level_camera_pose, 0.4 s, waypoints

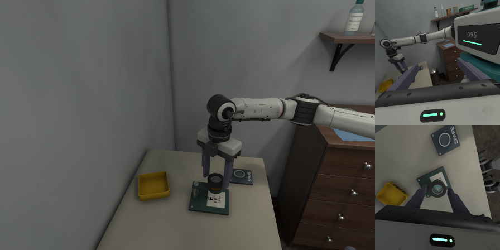R 84 518 532, -1 100 0, 74 1 -67, 68. L 287 328 143, 36 22 90, 92 8 -39, 128. Camera 1448, -1 51 86, 100 2 0
R521630383499600500574501433068 L572582286536522590592508461128

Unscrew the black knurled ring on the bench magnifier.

R521630383500600500562500421029
